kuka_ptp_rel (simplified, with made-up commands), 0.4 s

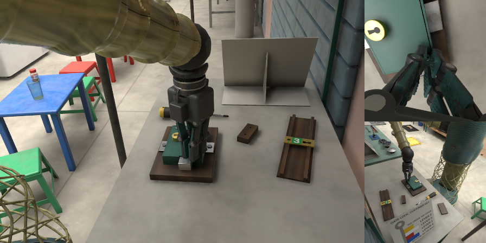R joints 111 38 56 111 -82 -65 -158, 688 -135 862, 0 -1 -100, 70 -71 0, 8. Torso joints 613. Camera 638 -699 1276, 4 85 -52, 99 -10 -8

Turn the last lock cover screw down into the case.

PTP_REL {A1 0.75, A2 -0.60, A3 -0.92, A4 0.18, A5 0.65, A6 0.78, A7 17.09}
GRIP(0.0)
